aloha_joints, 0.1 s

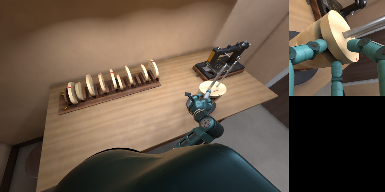R joints 91 15 115 48 -88 33, 197 -535 179, 30 -93 -22, -79 -37 49, 36, tips 0 -27 153, 23 13 152, -23 13 153. Torso joints 610. Base. Head -36 54. Camera 89 -43 695, 48 -35 -81, -59 -81 0
[1.594, 0.265, 2.000, 0.846, -1.530, 0.582, 0.25, 0.000, -0.027, 0.153, 0.023, 0.013, 0.152, -0.023, 0.013, 0.153, 0.610, 0.000, 0.000, 0.000, -0.628, 0.941]

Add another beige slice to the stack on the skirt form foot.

[1.596, 0.285, 2.017, 0.831, -1.612, 0.651, 0.25, 0.000, -0.027, 0.152, 0.023, 0.013, 0.152, -0.023, 0.014, 0.153, 0.610, 0.000, 0.000, 0.000, -0.627, 0.941]
